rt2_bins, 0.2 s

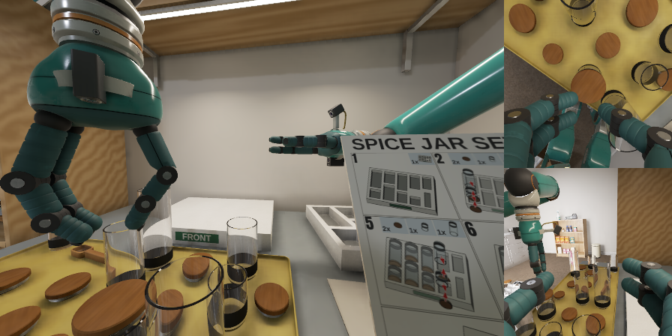R 516 -123 259, 1 100 1, 100 -1 0, 72, tips 0 -45 145, 12 44 147, -12 44 147. L 363 98 175, 0 2 -100, 30 -95 -2, 21, tips 0 19 144, 12 -18 146, -12 -19 146. Base. Camera 187 -13 236, 99 -14 -8, -14 -99 0

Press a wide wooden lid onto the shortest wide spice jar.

0 128 128 128 128 128 128 109 128 128 128 128 128 128 128 128 128 128 128 131 128 128 128 202 128 128 128 128 128 128 128 128 128 128 128 128
